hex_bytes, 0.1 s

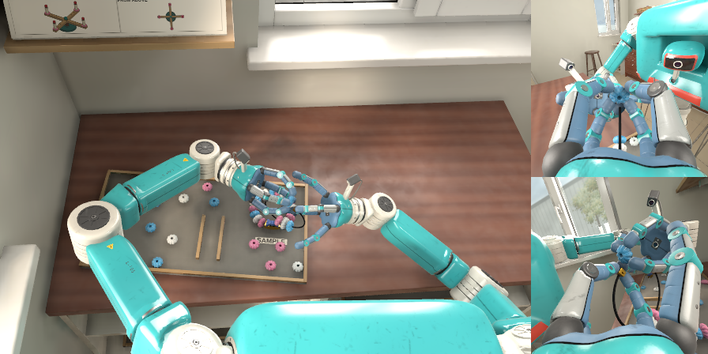R 105 880 530, -91 -35 -21, -41 83 38, 6, tips 0 -9 123, 75 0 122, 0 10 123, -75 0 122. L 83 860 541, 86 -3 -51, -40 -67 -63, 22, tips 0 18 123, 18 0 122, 0 -17 123, -17 0 123. Base. Camera 1080, 3 82 57, 100 -4 0

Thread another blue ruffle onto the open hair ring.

800800800800800800FFF8008008008008008008008008008008008007ED7F37FD8067F9807F0F800800800800800800800800800800800800800800800
